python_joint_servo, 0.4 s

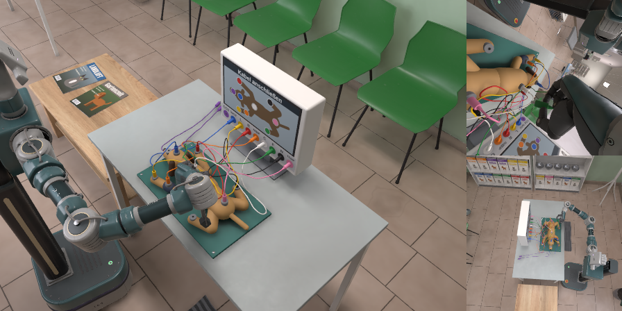R joints 89 84 -72 70 -37 100 14, 481 -442 234, 74 52 -43, -66 69 -30, 2, tips 18 34 106, 18 57 108, 6 45 63, -10 43 56, -22 42 51. Torso joints 577. Base. Camera 146 -1198 1209, 35 58 -74, 86 -51 0
arm.servo_j([1.545, 1.468, -1.255, 1.216, -0.640, 1.745, 0.237])
arm.gripper.move(0.002)
arm.move_thumb(0.018, 0.034, 0.106)
arm.move_index(0.018, 0.057, 0.108)
arm.move_middle(0.006, 0.045, 0.063)
arm.move_ring(-0.010, 0.043, 0.056)
arm.move_little(-0.022, 0.042, 0.051)
torso.move(0.577)
base.move(0.000, 0.000, 0.000)

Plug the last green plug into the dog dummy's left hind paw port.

arm.servo_j([1.402, 1.494, -1.335, 1.177, -0.517, 1.774, 0.316])
arm.gripper.move(0.000)
arm.move_thumb(0.019, 0.039, 0.103)
arm.move_index(0.020, 0.051, 0.104)
arm.move_middle(0.006, 0.046, 0.063)
arm.move_ring(-0.011, 0.044, 0.055)
